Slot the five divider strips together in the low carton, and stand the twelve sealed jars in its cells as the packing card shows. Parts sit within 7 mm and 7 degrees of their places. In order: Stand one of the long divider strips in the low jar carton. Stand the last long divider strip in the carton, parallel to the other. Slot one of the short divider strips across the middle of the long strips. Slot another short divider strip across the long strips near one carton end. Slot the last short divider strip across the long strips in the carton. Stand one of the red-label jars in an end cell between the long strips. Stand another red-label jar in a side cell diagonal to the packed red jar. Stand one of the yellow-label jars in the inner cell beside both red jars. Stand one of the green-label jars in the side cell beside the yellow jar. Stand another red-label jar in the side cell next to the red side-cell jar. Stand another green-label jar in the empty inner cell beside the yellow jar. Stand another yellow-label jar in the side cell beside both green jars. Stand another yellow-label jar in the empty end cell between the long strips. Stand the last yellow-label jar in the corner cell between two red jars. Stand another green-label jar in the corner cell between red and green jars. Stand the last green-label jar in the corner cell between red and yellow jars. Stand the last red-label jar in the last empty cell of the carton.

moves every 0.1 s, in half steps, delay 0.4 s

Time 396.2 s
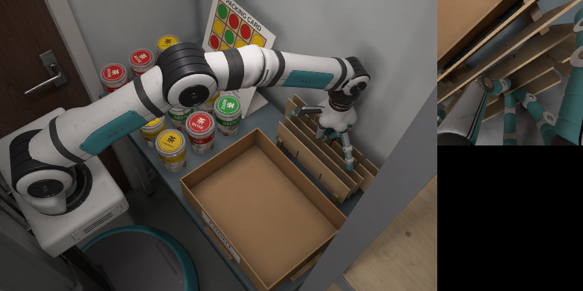C559 R574743404500600500580500560009t500488647i611464629m508510647r492510647l389464629e483643374

hold
hold
hold
hold
Rt500506497m497496498r503496498
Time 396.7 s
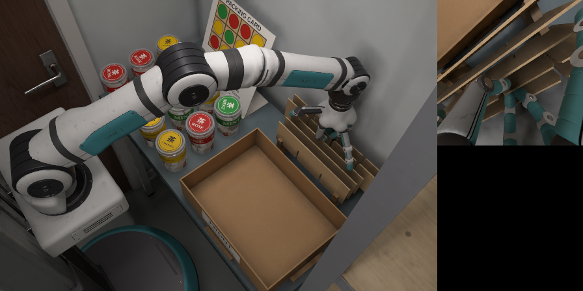C559 R574743404500600500580500560009t500488647i611464629m508510647r492510647l389464629e483643374

hold
Rt500506497
Rt500505498m497497498r503497498
hold
hold
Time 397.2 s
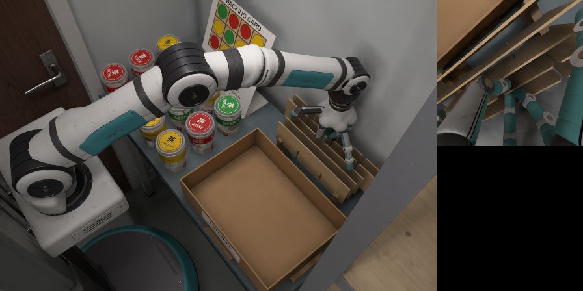C559 R574742404500600500580500560006t500491645i611464629m507509646r493509646l389464629e483643374

hold
hold
hold
hold
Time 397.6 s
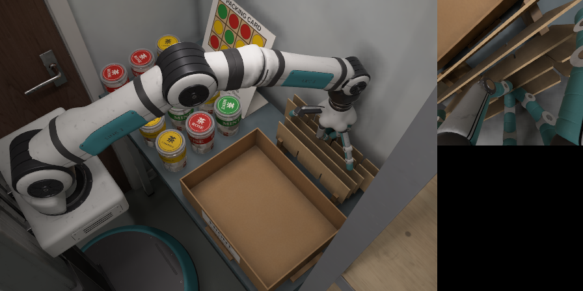C559 R574742404500600500580500560003t500493645i611464629m507508646r493508646l389464629e483643374

R495482497
R493462497
R495436497
R498418498
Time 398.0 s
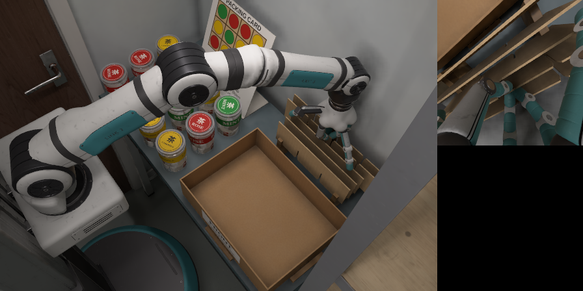C559 R574742404500600500580500560003t500493645i611464629m507508646r493508646l389464629e483643374

R498408498
R495412497
R488426492
R479446484
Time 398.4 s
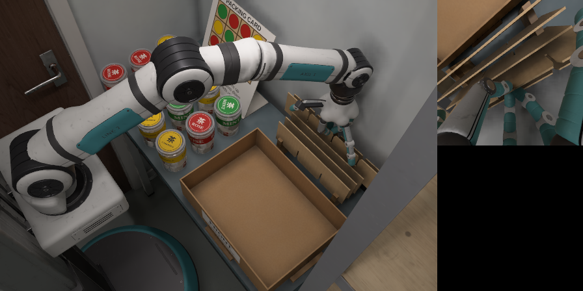C559 R574733403501600500580499560003t500493645i611464629m507508646r493509646l389464629e481639374

R457470469
R436488455
R420496444500500498500
R415500439501500496500
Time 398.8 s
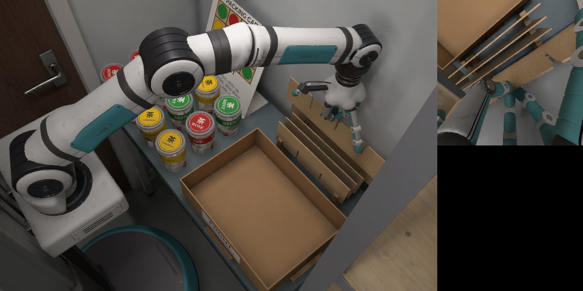C559 R572716402501600500580499560003t500493645i611464629m507508646r493509646l389464629e477632372

R415514439
R417530441502500498500
R422548446
R429556448500500498500
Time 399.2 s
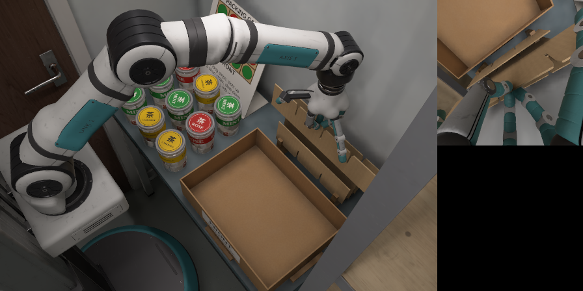C559 R559714393502600500580498560003t500493645i611464629m507508646r493509646l389464629e467618367

R439556457500500498500
R448546463502500498500
R462534473
R474520483
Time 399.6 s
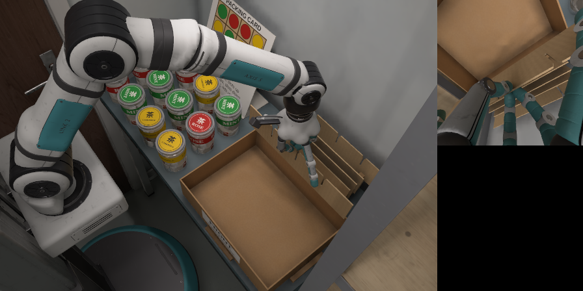C559 R542722380504600502580496560003t500493645i611464629m507508646r493509646l389464629e455607361

R488508490
R495502495
hold
hold
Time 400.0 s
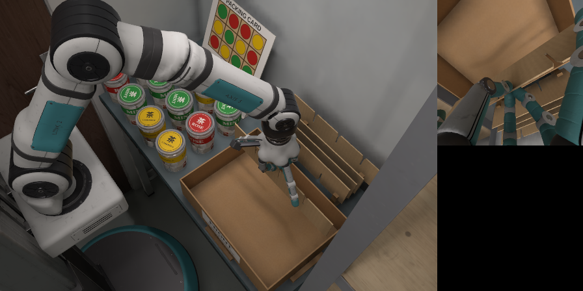C559 R533731373506600502580494560003t500493645i611464629m507508646r493509646l389464629e451605358

R500506500498502502500
R502518502496502503500
R502532502496500503500
R500544500
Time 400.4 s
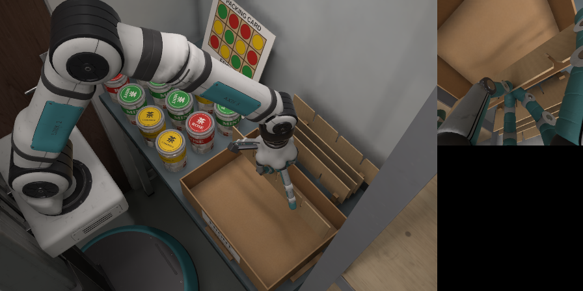C559 R532732373506600502580494560003t500493645i611464629m507508646r493509646l389464629e451604358

R498560498
R498572498
R500574498
R500568498
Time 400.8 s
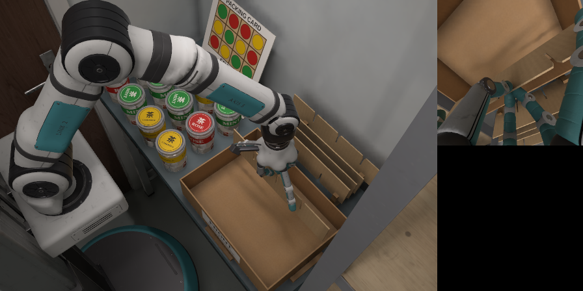C559 R533737373504600500580497559003t500493645i611464629m507508646r493509646l389464629e454607359

R498550498
R496532499
R498520498
R498514498
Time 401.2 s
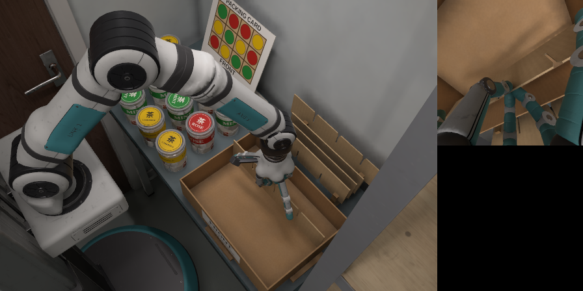C559 R533751373503600500580497559003t500493645i611464629m507508646r493509646l389464629e463613360

hold
hold
hold
hold
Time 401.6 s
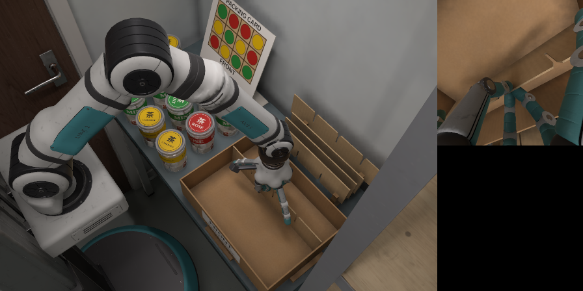C559 R532760373504600500580497559003t500493645i611464629m507508646r493509646l389464629e467617361

hold
R498500500
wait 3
Rt500495503m501502500r499502500
Rt500494503
Rt500493504
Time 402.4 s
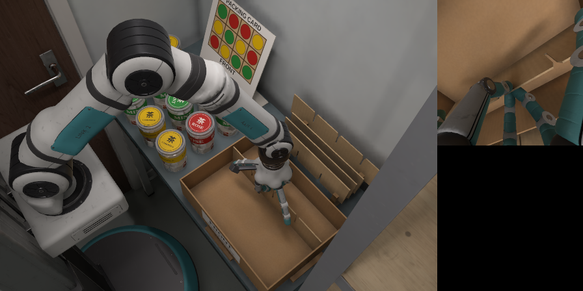C559 R532760373504600500580497559003t500493645i611464629m507508646r493509646l389464629e468618361

Rt500497501m501502500r499502500
Rt500501500
Rt500503499
Rt500503499m500501501r500501501
Rt500502499
hold
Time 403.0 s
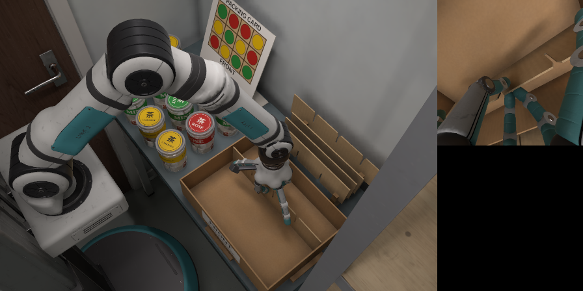C559 R532760373504600500580497559011t500486649i611464629m508510646r492510646l389464629e468618361

hold
R492498510502500502500
R482498522505500503500
R475498529507500505500
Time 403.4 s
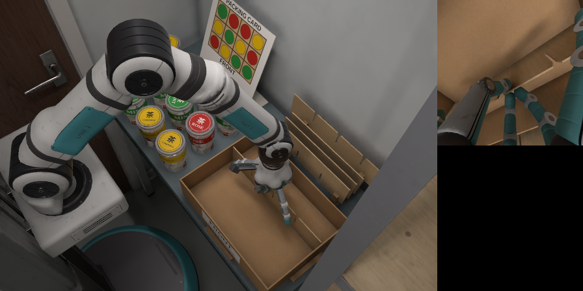C559 R532760373504600500580497559011t500489647i611464629m508512647r492512647l389464629e468618361

R473498532509500504500
R474498534507500505500
R474498534
R477498527
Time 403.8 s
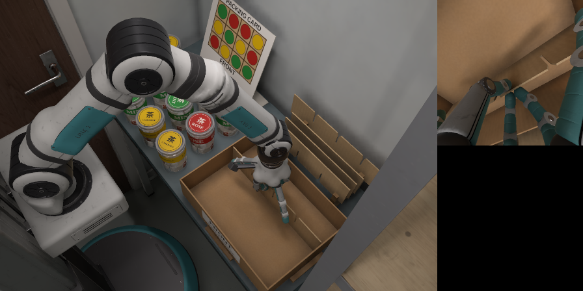C559 R531760375502600502580497559010t500490647i611464629m508512647r492512647l389464629e467617362

R483498519500500498500
R489498508498500498500
R494498503498500498500
R500498498497500496500
